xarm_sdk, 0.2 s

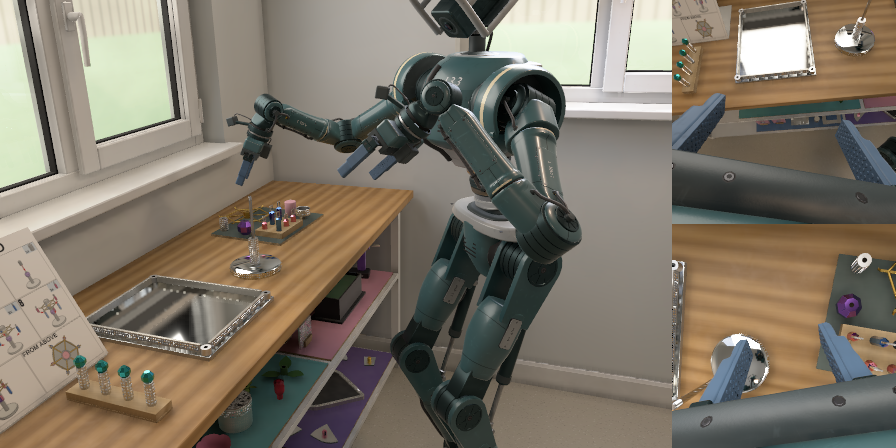R 527 -380 220, 38 -14 -91, -36 -93 -1, 66. L 388 194 356, 59 -43 -68, -76 -60 -27, 110. Base. Camera 792 1293 660, -29 -90 -33, -95 31 -3
right.set_servo_cartesian([527.3, -380.2, 220.0, -179.4, -24.1, -21.4])
right.set_gripper_position(513)
left.set_servo_cartesian([387.8, 193.9, 355.7, -158.3, -42.8, -66.8])
left.set_gripper_position(850)
base.move(0.0, 0.0, 0.0)

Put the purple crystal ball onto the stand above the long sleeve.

right.set_servo_cartesian([532.5, -410.7, 212.1, -179.4, -22.5, -28.9])
left.set_servo_cartesian([387.8, 193.9, 355.8, -158.4, -42.8, -66.8])
